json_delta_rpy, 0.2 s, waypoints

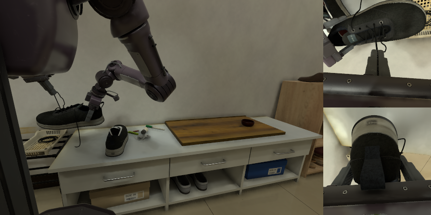R 489 -74 569, 24 43 -87, -97 0 -26, 81. L 466 66 691, 40 -33 -86, 41 90 -15, 1. Base. Camera -331 -235 808, 93 -25 -25, -25 -97 2

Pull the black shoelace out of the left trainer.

{"right": {"position": {"x": -0.4, "y": 0.2, "z": 0.2}, "rotation": {"roll": 0.2, "pitch": -0.2, "yaw": -0.8}, "grip": 0.65}, "left": {"position": {"x": 8.1, "y": 13.7, "z": 40.2}, "rotation": {"roll": -1.5, "pitch": 3.0, "yaw": 3.5}, "grip": 0.00}, "base": {"forward": 0.1, "left": 0.2, "turn_left": 0.0}}
